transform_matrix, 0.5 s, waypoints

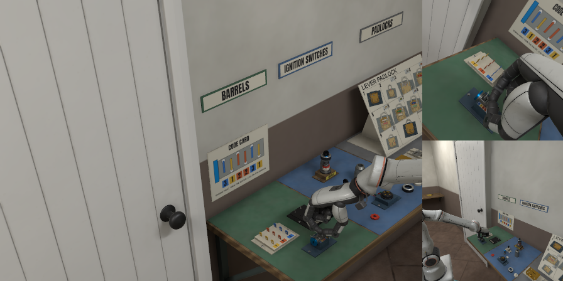R 522 120 44, 1 13 -99, 86 50 8, 0, tips 24 57 155, 27 74 157, 9 62 95, -14 58 85, -30 57 77. Base. Camera -526 939 1144, 79 -36 -49, -45 -89 -8
matrix: -0.504 0.863 0.015 0.522 0.857 0.498 0.132 0.120 0.107 0.079 -0.991 0.044; gripper: 0.000; thumb: 0.024 0.057 0.155; index: 0.027 0.074 0.157; middle: 0.009 0.062 0.095; ring: -0.014 0.058 0.085; little: -0.030 0.057 0.077
base: 0.000 0.000 0.000

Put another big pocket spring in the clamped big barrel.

matrix: -0.504 0.864 0.015 0.522 0.857 0.498 0.133 0.120 0.107 0.079 -0.991 0.040; thumb: 0.025 0.060 0.153; index: 0.028 0.071 0.155; middle: 0.009 0.062 0.096
